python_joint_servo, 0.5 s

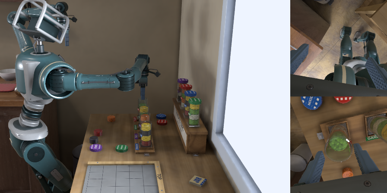R joints 91 34 -82 81 -91 98 -105, 538 -184 155, 1 0 -100, -48 -88 -1, 57. L joints 13 135 32 115 -28 102 -139, 240 258 414, 0 0 -100, 0 -100 0, 110. Torso joints 399. Base. Camera -446 -1796 761, 50 81 -31, 85 -52 2
right.servo_j([1.582, 0.598, -1.431, 1.412, -1.589, 1.707, -1.833])
right.gripper.move(0.057)
left.servo_j([0.226, 2.361, 0.563, 2.002, -0.491, 1.788, -2.429])
left.gripper.move(0.110)
torso.move(0.399)
base.move(0.000, 0.000, 0.000)

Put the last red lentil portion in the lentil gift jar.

right.servo_j([1.600, 0.620, -1.410, 1.558, -1.554, 1.740, -1.706])
